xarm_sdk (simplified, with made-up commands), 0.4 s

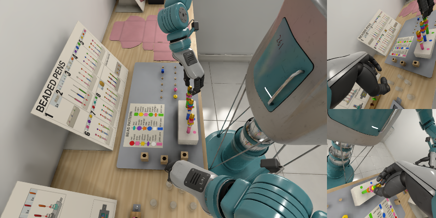R 361 -16 176, 0 -1 -100, -52 86 -1, 18, tips 15 30 125, 24 63 125, 6 63 125. L 393 311 212, 0 0 -100, -86 51 0, 13, tips 17 -27 106, 17 -66 107, 6 -44 74. Base. Camera 438 398 660, 2 -55 -84, -100 -3 -1
right.set_servo_cartesian([361.4, -16.0, 176.0, -179.7, -0.3, -148.9])
right.set_gripper_position(160)
right.move_thumb(14.8, 29.9, 124.8)
right.move_index(23.6, 62.7, 125.1)
right.move_middle(6.0, 63.3, 125.5)
left.set_servo_cartesian([392.8, 311.0, 212.3, -180.0, -0.3, -120.3])
left.set_gripper_position(111)
left.move_thumb(17.1, -27.4, 105.8)
left.move_index(17.4, -66.3, 107.4)
left.move_middle(6.3, -43.6, 74.0)
base.move(0.0, 0.0, 0.0)

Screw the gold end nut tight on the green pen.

right.set_servo_cartesian([360.8, -15.3, 175.7, -179.7, -0.2, -97.6])
right.set_gripper_position(161)
right.move_thumb(15.3, 29.1, 124.8)
right.move_index(23.5, 63.4, 125.2)
right.move_middle(6.0, 63.2, 125.5)
left.set_servo_cartesian([393.0, 311.3, 211.9, -180.0, -0.3, -120.4])
left.set_gripper_position(116)
left.move_thumb(16.8, -27.5, 105.7)
left.move_index(17.4, -66.2, 107.3)
left.move_middle(6.3, -43.8, 73.5)
